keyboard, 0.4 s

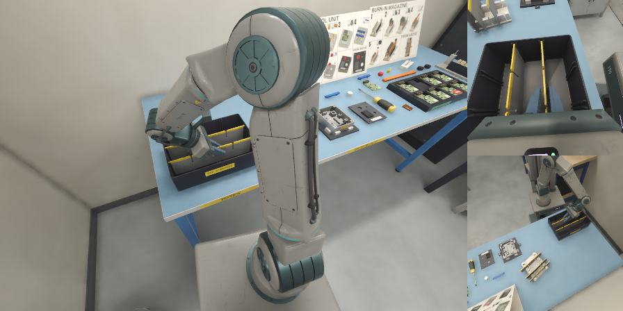R -47 501 423, 61 75 25, 38 1 -92, 16. Camera 562, 0 78 62, 100 0 0

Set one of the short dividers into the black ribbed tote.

> d1 r17
